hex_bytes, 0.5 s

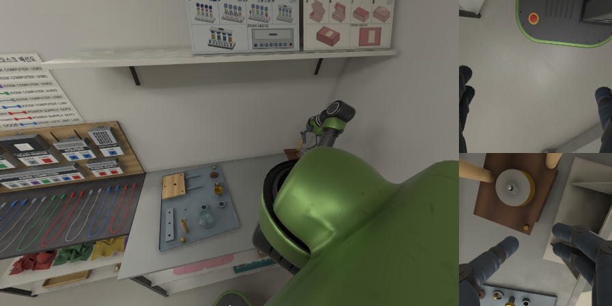R 423 496 650, 8 99 9, 51 4 -86, 36, tips 0 -27 146, 12 26 147, -12 26 147. L -184 874 -217, -9 99 8, 72 13 -68, 126, tips 0 75 145, 12 -74 147, -12 -74 147. Base. Head -47 41. Camera 1616, 0 65 76, 100 0 0

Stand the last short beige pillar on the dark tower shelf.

24464688B92890A634B718008008008008008008008008007FB800801800800800000800800800800800800800800800800800800800800
